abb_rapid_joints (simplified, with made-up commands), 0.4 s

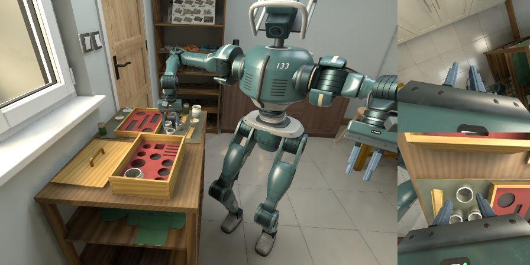R joints 85 95 -98 132 -98 80 -8, 289 -373 89, 0 0 -100, 72 -69 0, 56. L joints 113 90 -97 126 -93 86 -144, 387 378 232, 34 0 -94, -1 -100 -1, 26. Torso joints 340. Base. Camera 970 324 578, -69 -53 -49, -61 79 1
T_ROB_R: MoveAbsJ [84.9,94.5,-98.1,131.8,-98.4,79.8,-8.3], v10, fine, tool0;
T_ROB_R: g_MoveTo 55.7;
T_ROB_L: MoveAbsJ [112.6,89.6,-97.4,126.0,-92.9,86.3,-144.0], v10, fine, tool0;
T_ROB_L: g_MoveTo 26.4;
Set_torso [339.8];
Set_base [0.0,0.0,0.0];

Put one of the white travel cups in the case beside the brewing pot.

T_ROB_R: MoveAbsJ [83.9,94.3,-98.9,131.3,-99.4,78.6,-8.2], v20, fine, tool0;
T_ROB_L: MoveAbsJ [112.6,89.6,-97.4,126.0,-93.0,86.3,-144.0], v10, fine, tool0;
Set_base [-0.2,-0.1,0.0];
